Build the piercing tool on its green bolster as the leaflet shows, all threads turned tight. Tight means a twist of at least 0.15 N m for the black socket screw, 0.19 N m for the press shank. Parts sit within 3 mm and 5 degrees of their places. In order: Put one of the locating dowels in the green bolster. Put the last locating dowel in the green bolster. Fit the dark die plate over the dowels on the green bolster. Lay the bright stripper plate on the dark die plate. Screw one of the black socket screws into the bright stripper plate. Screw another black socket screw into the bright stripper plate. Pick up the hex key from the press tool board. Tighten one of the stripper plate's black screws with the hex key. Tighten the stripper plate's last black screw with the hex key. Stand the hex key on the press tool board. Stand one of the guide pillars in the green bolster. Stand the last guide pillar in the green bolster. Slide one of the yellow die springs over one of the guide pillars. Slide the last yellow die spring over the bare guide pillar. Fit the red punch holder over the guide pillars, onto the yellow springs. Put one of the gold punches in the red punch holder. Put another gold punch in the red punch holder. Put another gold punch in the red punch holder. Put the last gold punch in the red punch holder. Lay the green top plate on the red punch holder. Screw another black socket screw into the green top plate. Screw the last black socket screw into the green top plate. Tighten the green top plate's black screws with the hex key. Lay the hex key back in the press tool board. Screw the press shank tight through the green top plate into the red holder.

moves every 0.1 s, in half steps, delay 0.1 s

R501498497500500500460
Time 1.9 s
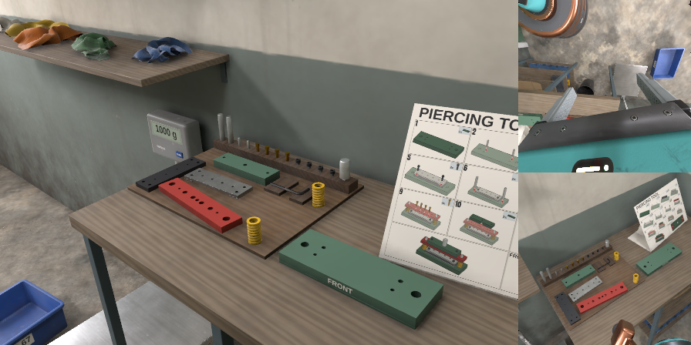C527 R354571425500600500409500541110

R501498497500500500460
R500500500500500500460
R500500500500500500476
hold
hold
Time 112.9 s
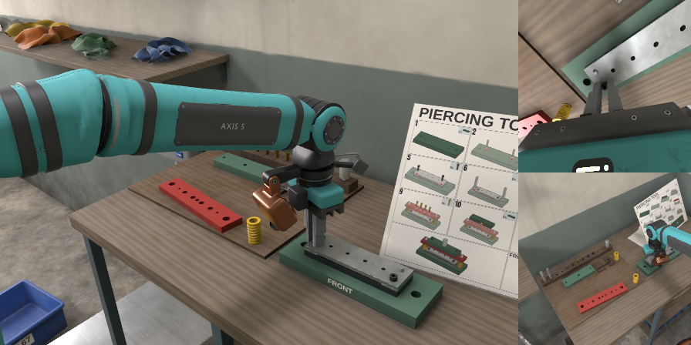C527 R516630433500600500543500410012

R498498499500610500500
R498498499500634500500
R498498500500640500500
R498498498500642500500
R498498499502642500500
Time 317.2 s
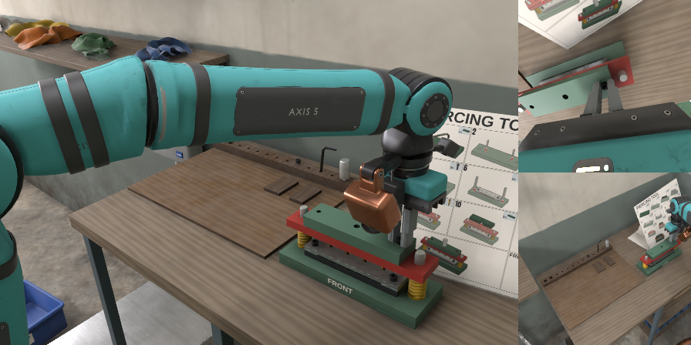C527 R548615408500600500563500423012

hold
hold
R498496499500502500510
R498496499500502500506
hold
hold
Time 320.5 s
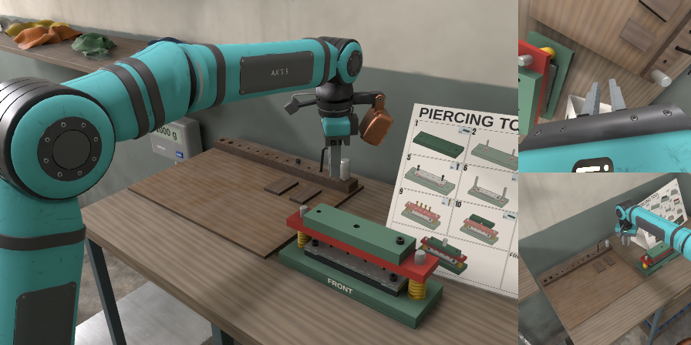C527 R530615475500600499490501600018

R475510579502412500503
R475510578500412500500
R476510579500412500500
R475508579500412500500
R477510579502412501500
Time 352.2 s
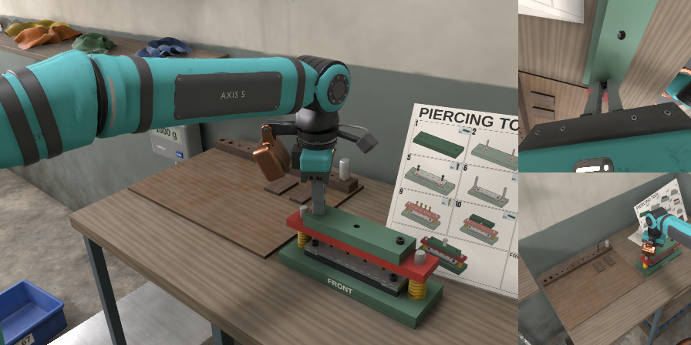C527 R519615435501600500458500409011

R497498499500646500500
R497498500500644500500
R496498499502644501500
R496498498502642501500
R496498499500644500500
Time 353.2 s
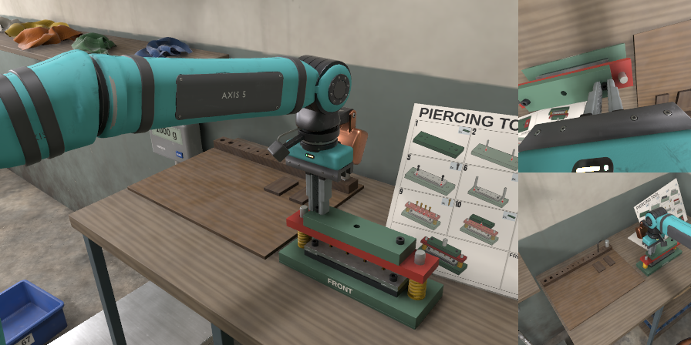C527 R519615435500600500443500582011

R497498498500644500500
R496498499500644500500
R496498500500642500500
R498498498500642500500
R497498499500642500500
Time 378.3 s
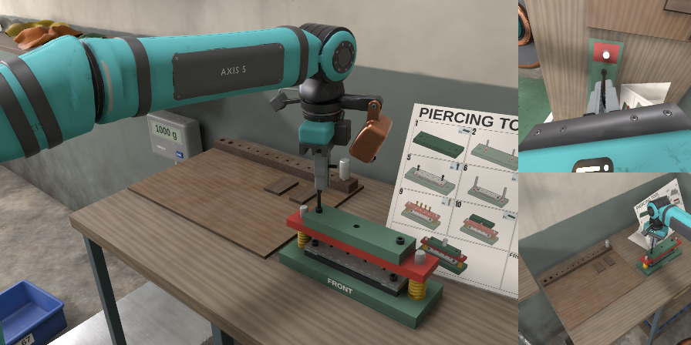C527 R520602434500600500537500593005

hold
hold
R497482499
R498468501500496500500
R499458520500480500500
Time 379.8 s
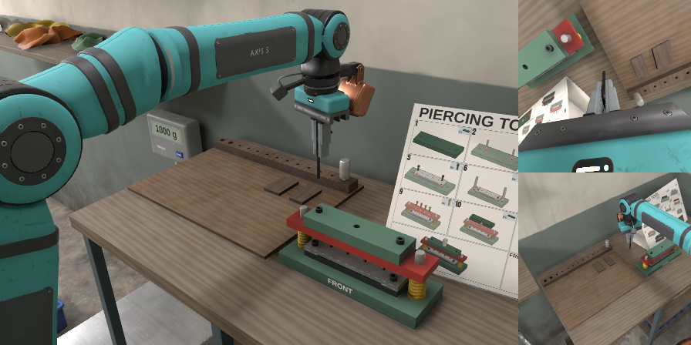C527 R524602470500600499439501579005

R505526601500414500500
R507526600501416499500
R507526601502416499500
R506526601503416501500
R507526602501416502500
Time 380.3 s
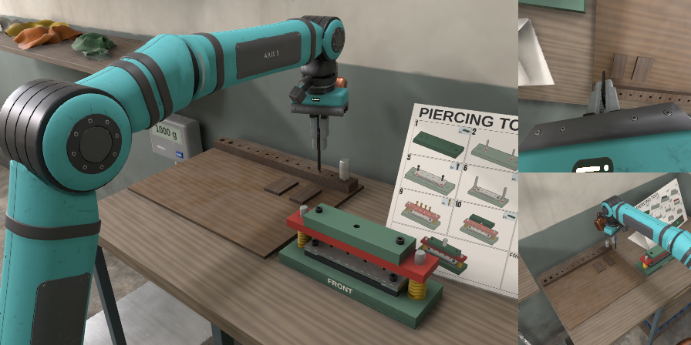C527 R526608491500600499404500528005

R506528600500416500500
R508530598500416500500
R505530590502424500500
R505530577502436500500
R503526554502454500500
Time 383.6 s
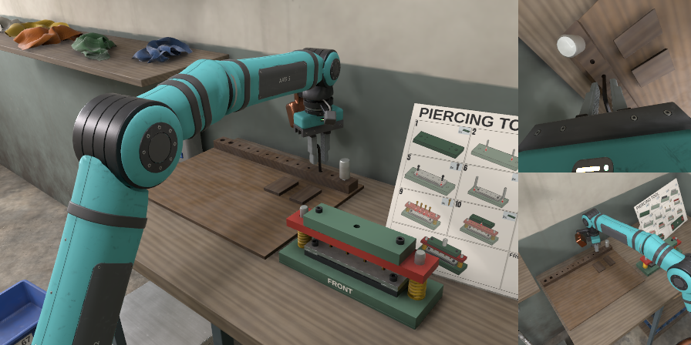C527 R528629516500600500409500459020

R498458499
R496432498
R497414497498496499500
R496404494493482497500
R493408490484464491500
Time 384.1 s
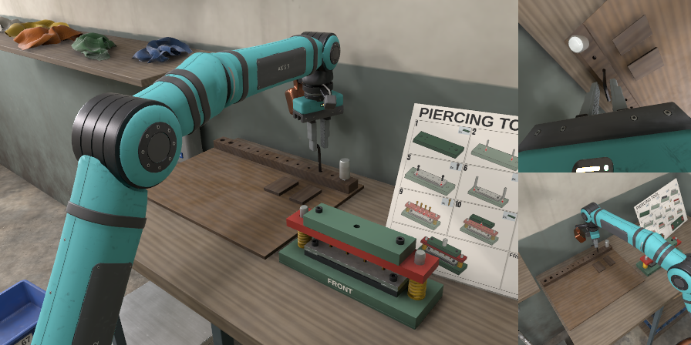C527 R528616516501600499410500456020

R491434487477446484500
R490462485471436479500
R491488484470430473500
R493502486473426470503
R495510486476426467500
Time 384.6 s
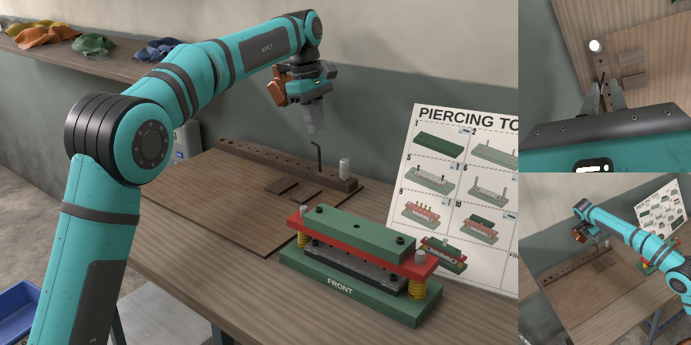C527 R527609513520597485438501421023

R494512489480426465500
R495512491484426463500
R493512495488426461500
R492512496494426460500
R492512500499426459503
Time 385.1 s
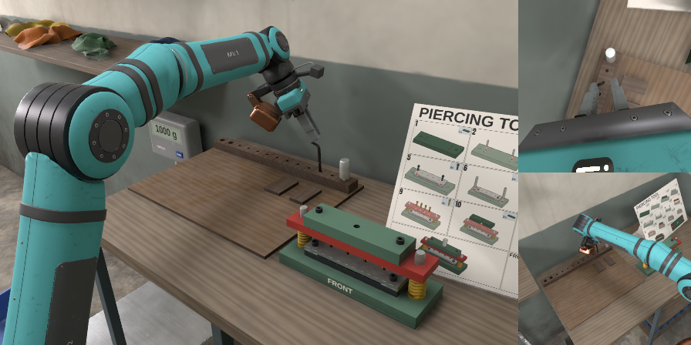C527 R526612511551586494488500401023

R490514501503426459500
R490518502506428462500
R488534501507438469500
R489548502507452475500
R492552500507470485500
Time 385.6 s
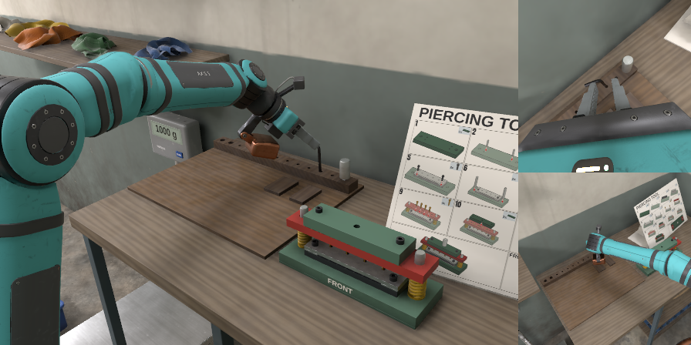C527 R524617512567570525535499406026

R496544500505484493500
R496526498
hold
hold
hold
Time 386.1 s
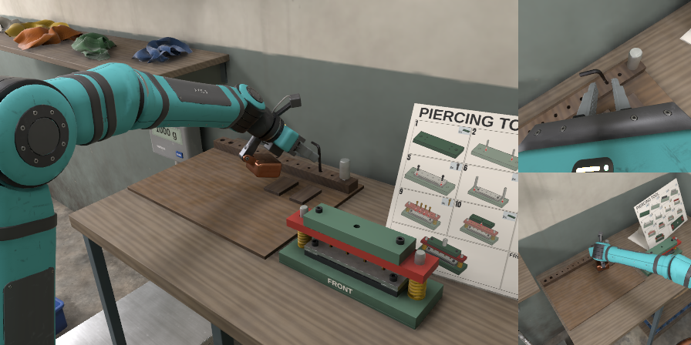C527 R524624512567567531542500409026

hold
hold
R501496498
hold
hold
R501498498
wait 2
R512510503501502498500
R523522508501506498500
R529530513
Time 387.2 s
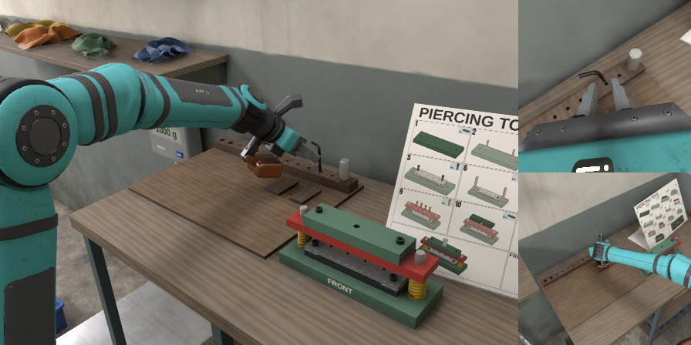C527 R526625513568567530541500409026

R526524511
R517512507
R508504501
hold
R499498497500500500474
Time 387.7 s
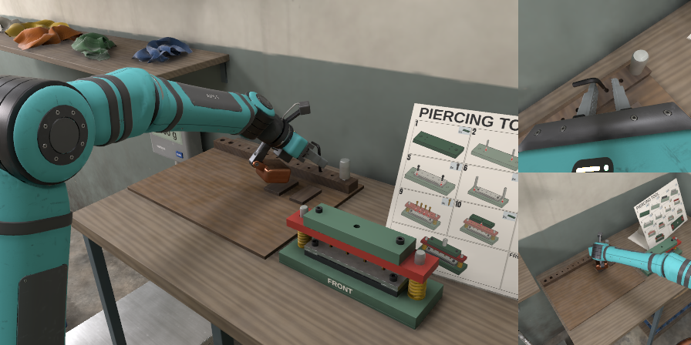C527 R529629514569567529539500408026

R498498499
hold
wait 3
R498486499
R498472499
R499454497
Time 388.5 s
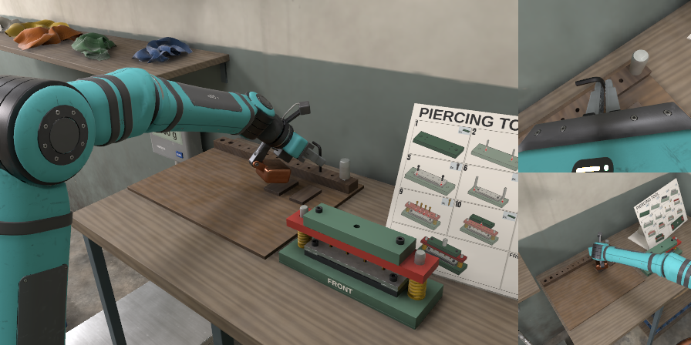C527 R529628515569567529539500408006

R498444495499502502500
R494448489496512516500
R484462480489526532500
R476482473485536548500
R468498470485542559500
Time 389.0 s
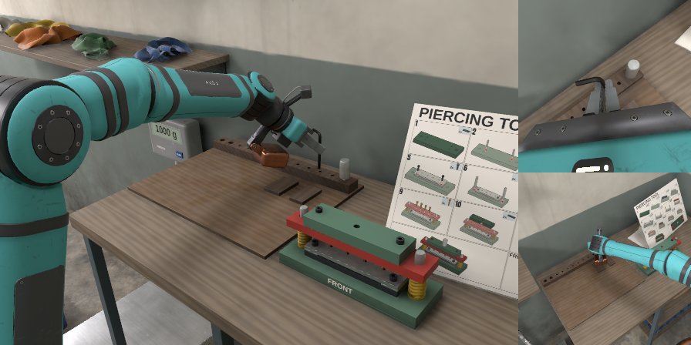C527 R528619512563574521531501405006

R465506469487546565500
R462512469491548568500
R462514470495548568500
R462514471500546568500
R462510473505546568500
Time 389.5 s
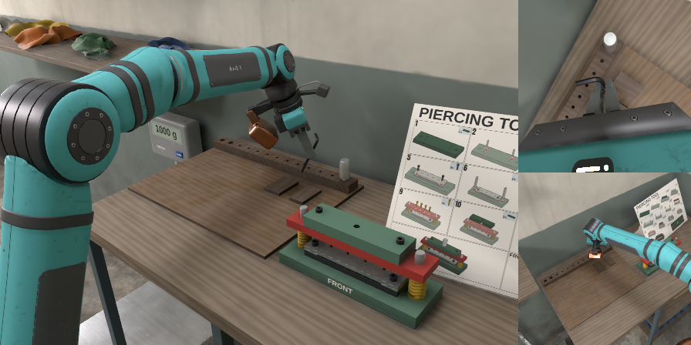C527 R521621506527596500498501400006

R463508476510548568500
R463508478514548567500
R464508480519548566500
R464506483523548564500
R467508484528548562500
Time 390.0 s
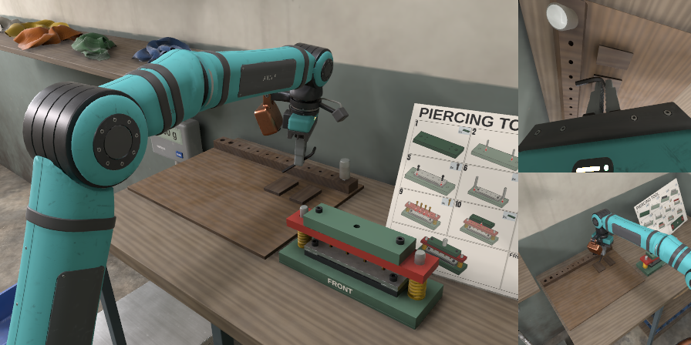C527 R513624502480598508464501407006

R468512485533548558500
R471520488534546554500
R475534489531540544500
R483548493527532535500
R488554494518520519500
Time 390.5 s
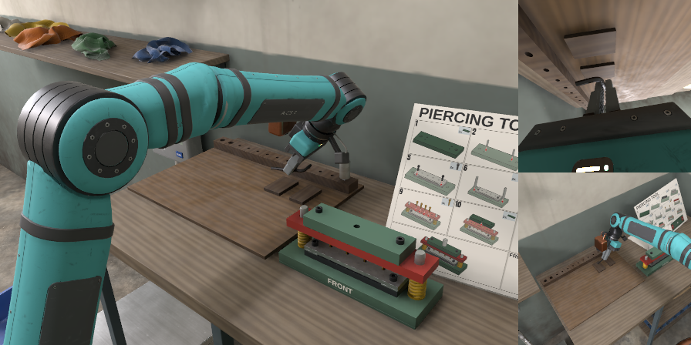C527 R507628500453579539437500423006

R495552497509510511500
R497542497
R499534499
R499520499
hold
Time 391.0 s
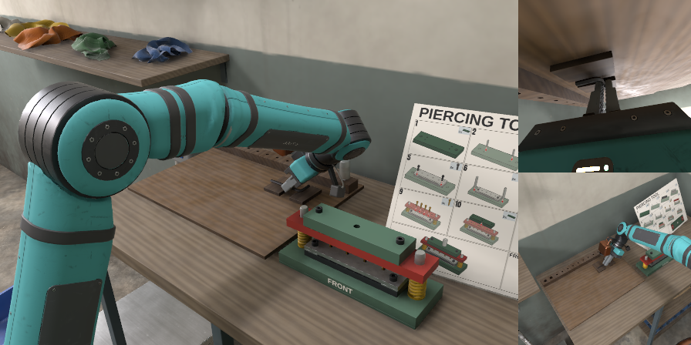C527 R507638499450573546432500427006

hold
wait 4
R496498498
hold
hold
R497498500500500500512
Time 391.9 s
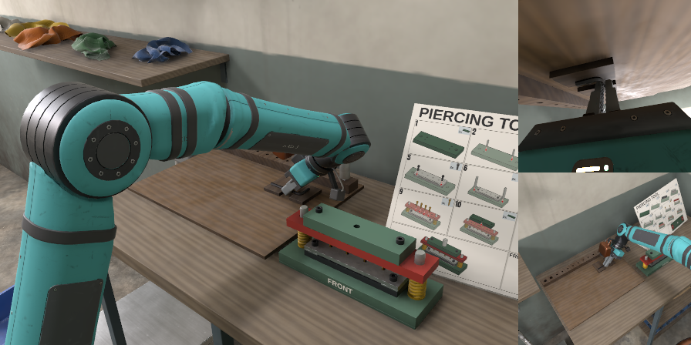C527 R507639499450573546432500427006

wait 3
R497496500
hold
hold
R497478500
R501458499500498497500
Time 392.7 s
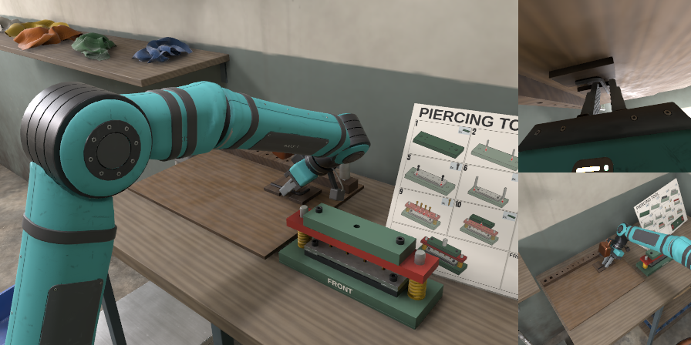C527 R506639499450573546432500427018

R516438499493488490500
R535430500484476480503
R558432502476462468500
R575438503473452458504
R584446503473446453500
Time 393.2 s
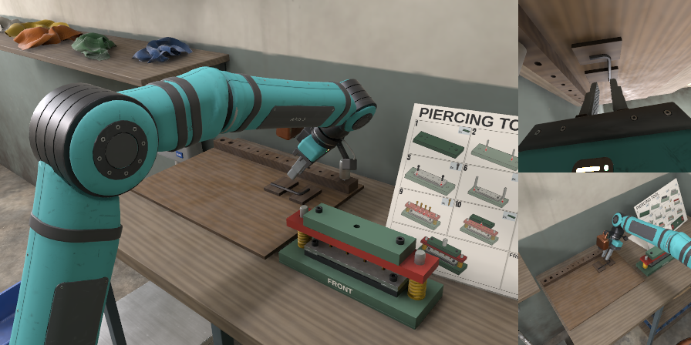C527 R515626500456585529447501415025

R590452505474444448505
R593458506479444446500
R590460508484444446504
R582466507488450449500
R570474508492458457504
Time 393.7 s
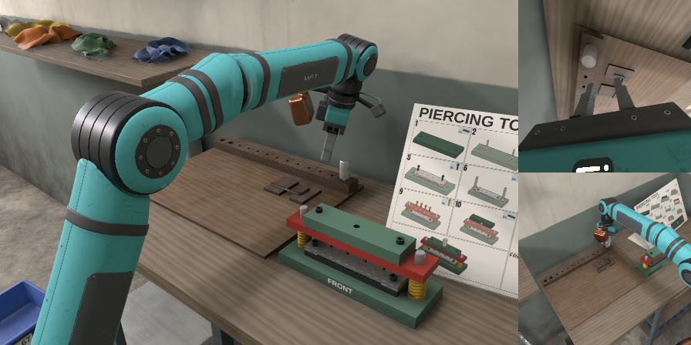C527 R534617501484599503484501401034

R552486506495468466500
R533498505498478478500
R518502503499488486500
hold
hold
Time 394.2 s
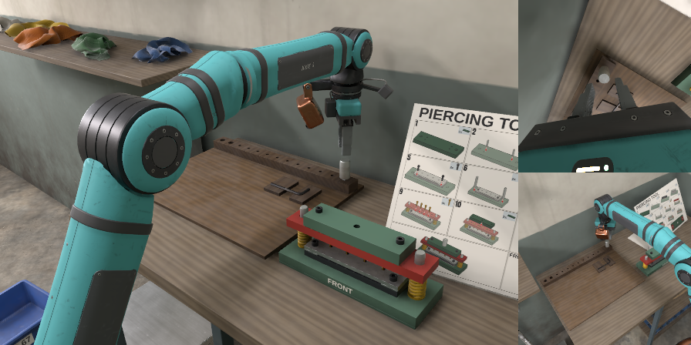C527 R542617502500600500500500400038

hold
R498512498
R498528498
R498544500
R498550500
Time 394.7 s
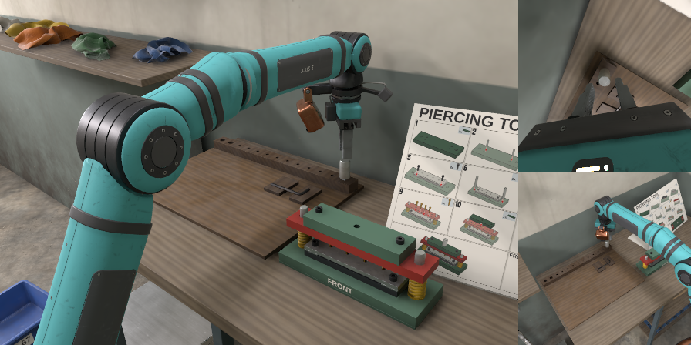C527 R542621502500600500500500400038

R496544500
R496532498
R498516498
R498506498
hold
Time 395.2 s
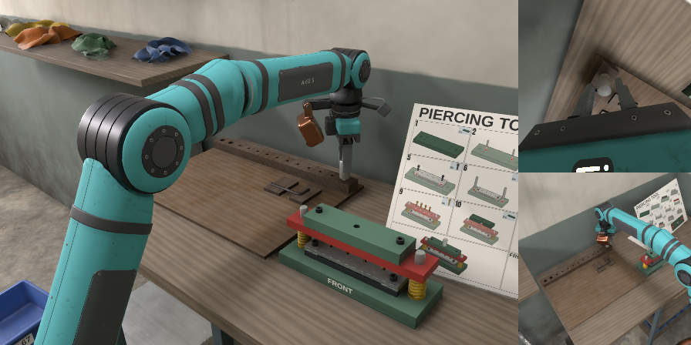C527 R542627502500600500500500400038

R498498500500500500462
hold
hold
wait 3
R498486498
R498472498
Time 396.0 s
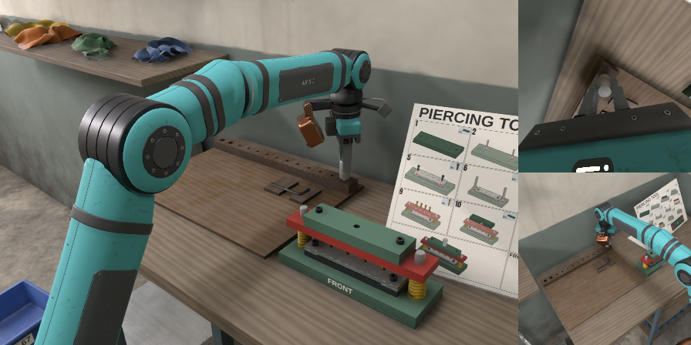C527 R542627502500600500500500400024

R496454498
R496438498
R496418492
R496404480500498500500
R494398454500494500500
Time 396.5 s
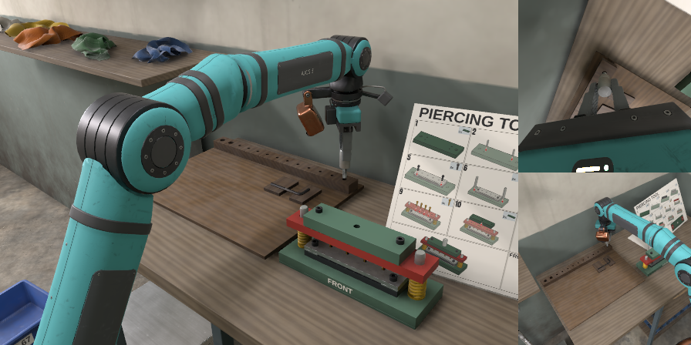C527 R542617502500600500500500400024

R490402428500492500500
R487416404500488500500
R485432390500488500500
R485448379500486500500
R484460375500486500500
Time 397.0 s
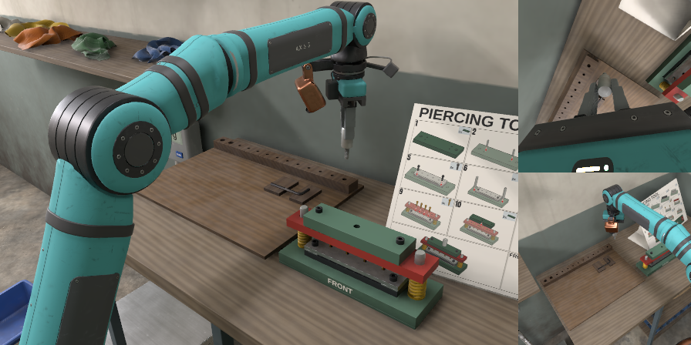C527 R540600485500600501507501400024

R484468372498486500500
R483470372498486500500
R484472371498484500500
R484472370500484500500
R484474369500484500500
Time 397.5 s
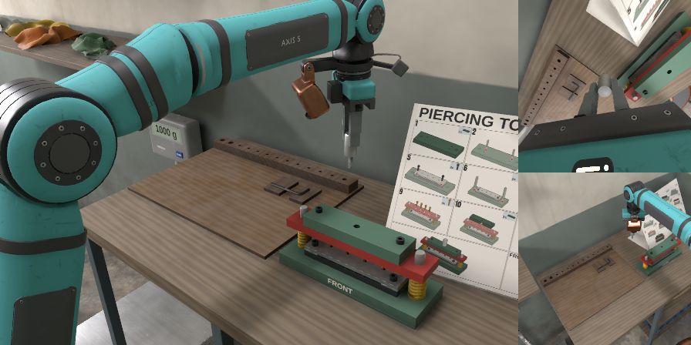C527 R537594458500600500518500402024

R485476369498486500500
R483482371498486500500
R485490375498486500500
R485504391500488500500
R488518411500490500500
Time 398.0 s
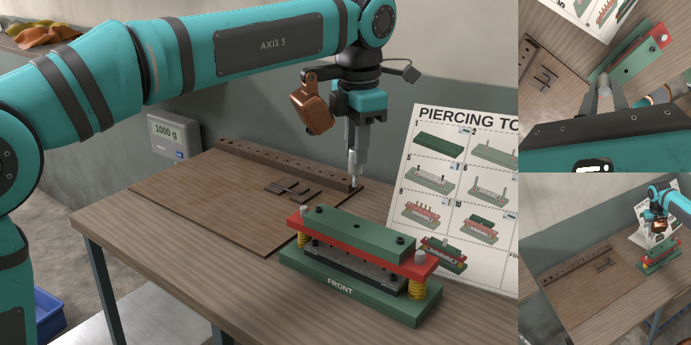C527 R534591432500600501529501404024

R492526443
R496526467498496499500
R496516486
hold
hold
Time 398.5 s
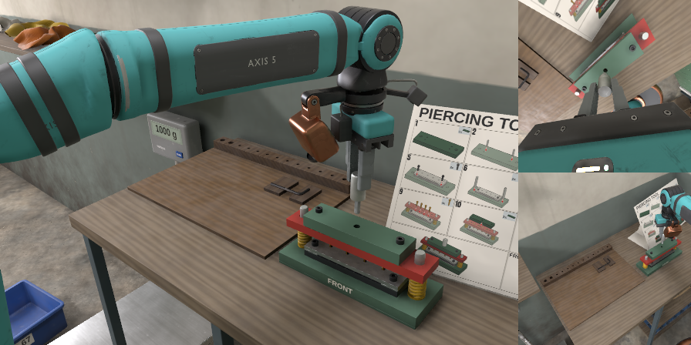C527 R533596422500600500532500405024

hold
R498510499
R496522499
R496530499
R496530499
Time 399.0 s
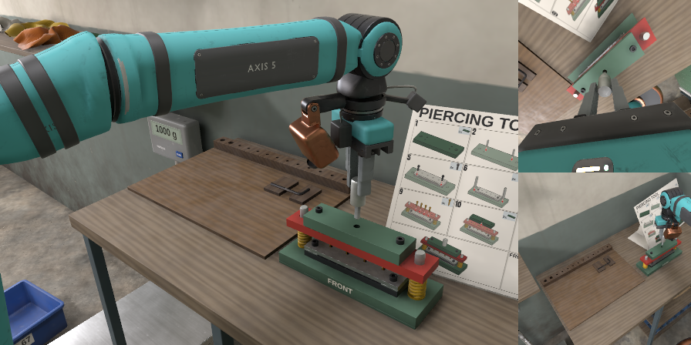C527 R533599422500600500532500405024

R498530499
R498534499
R496534499
R496528499
R496516499
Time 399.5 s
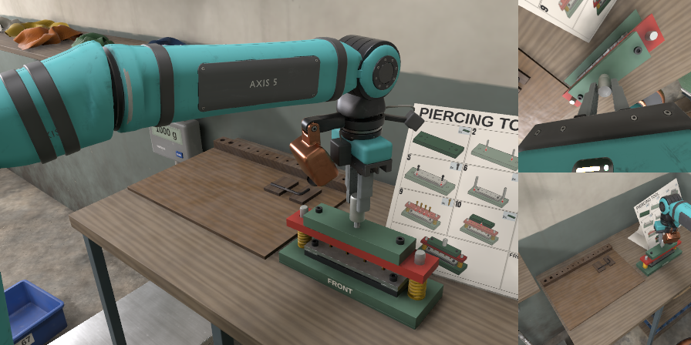C527 R533607422500600500532500405024

hold
hold
R498498499500546500500
R498500499501592498500
R498500499501628498500
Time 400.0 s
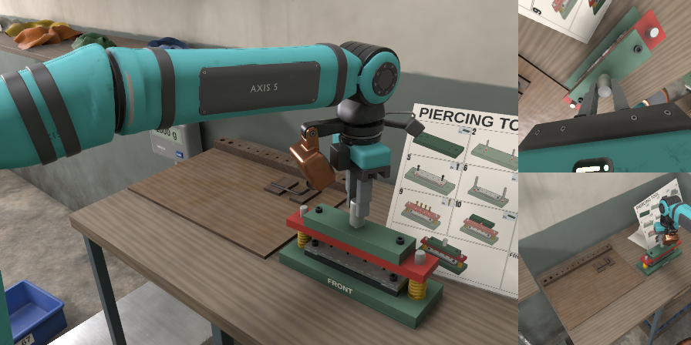C527 R533608422500600500512500401024

R496500500500640498500
R498500498500642500500
R498500499500642500500
R497500499500642500500
R497500500500644500500
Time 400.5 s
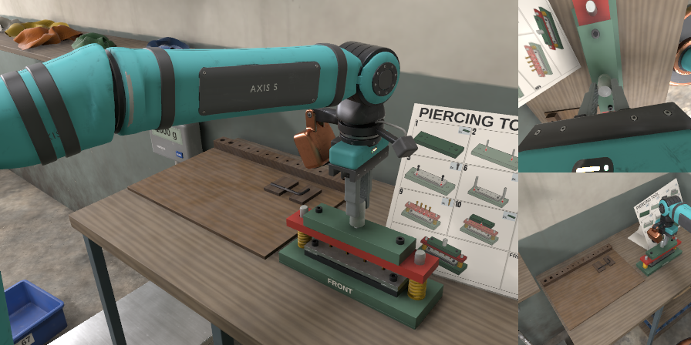C527 R533608422500600500422500438024

R497500500500644500500
R496500498500644500500
R496500499500644500500
R496500500500644500500
R498500498500642500500
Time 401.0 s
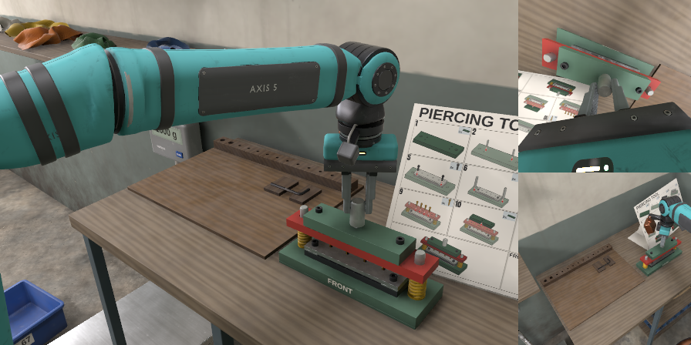C527 R533608422500600500407500537024

R497500499500642500500
R497500499500642500500
R497500500500644500500
R498500499500644500500
R498500499500644500500
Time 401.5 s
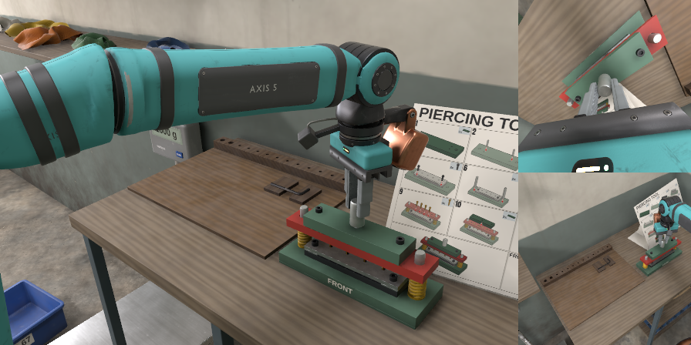C527 R533608422500600500484500599024

R498500500500644500500
R498500498500644500500
R498500499500642500500
R497500499500642500500
R497500500500642500500
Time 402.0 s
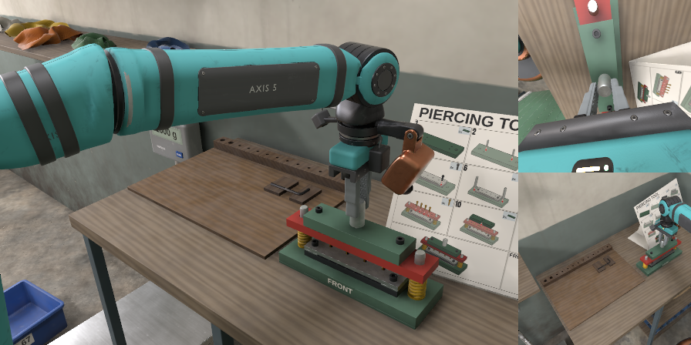C527 R533608422500600500577500564024

R498500499500644500500
R498500499500644500500
R498500499500644500500
R498500498500644500500
R498500498500636500500
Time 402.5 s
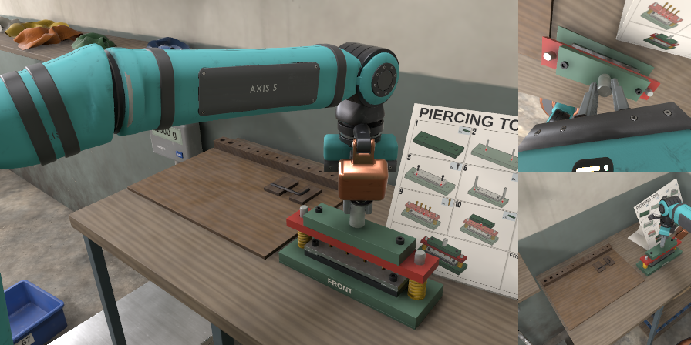C527 R533608422500600500594500466024

R497500499500598500500
hold
hold
hold
hold
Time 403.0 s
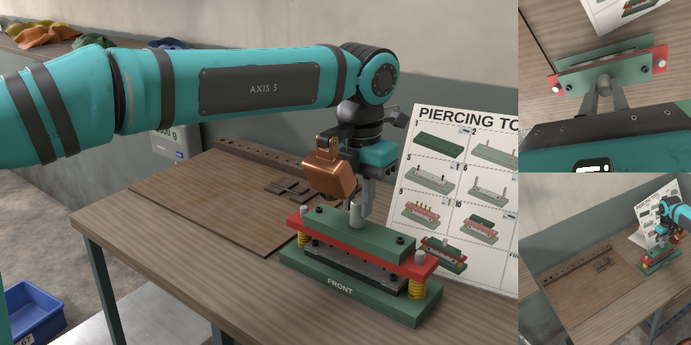C527 R533608422500600500571500430024

hold
R496500499500500500510
R496500499500500500509
hold
hold
R499496499500474500500
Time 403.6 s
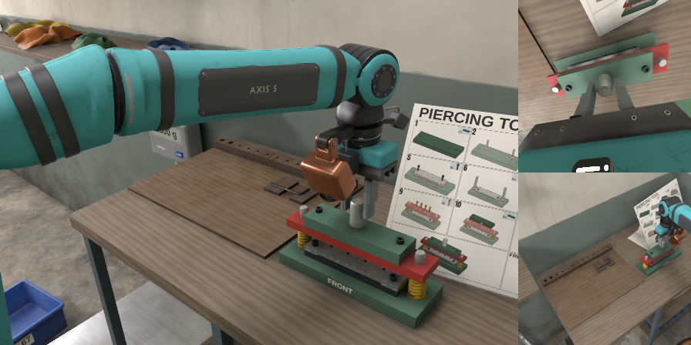C527 R533608422500600500571500429033

R499496499500430500500
R499496499500390500500
R497498500500368500500
R497498499502360499500
R498498499502356499500
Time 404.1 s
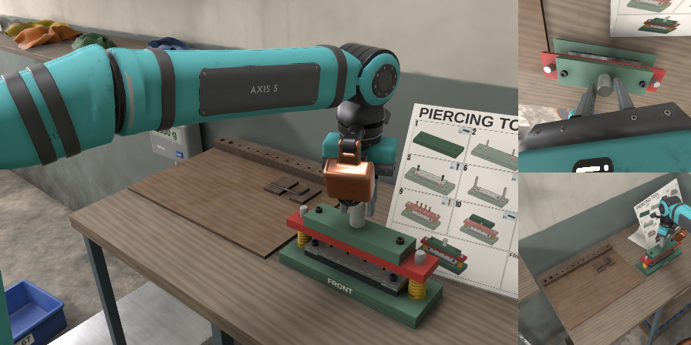C527 R533608422500600500599500483033

R498496498500356500500
R498496500500356498500
R498496499501358498500
R496496500501358498500
R496496499500356500500
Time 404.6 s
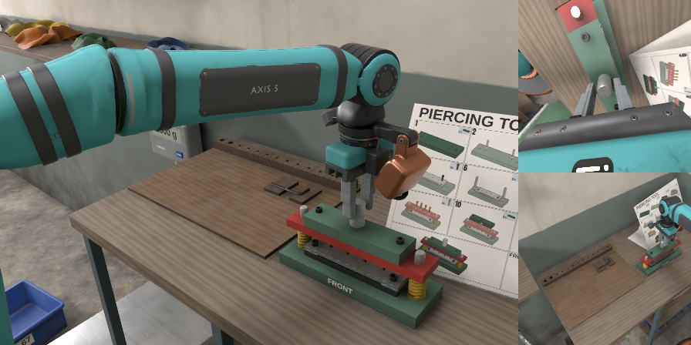C527 R533608422500600500564500577033

R497498499500356500500
R497498499500356500500
R498496498500358500500
R498496498500358498500
R498496500500356498500
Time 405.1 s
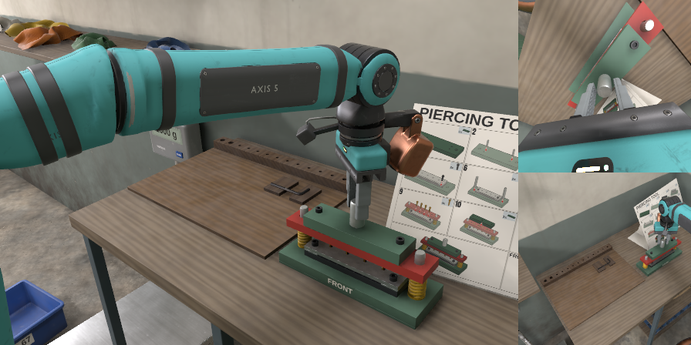C527 R533608422500600499466500594033

R498498499500356500500
R498496499500356500500
R499498498501358502500
R497496499501358502500
R498496499500356500500
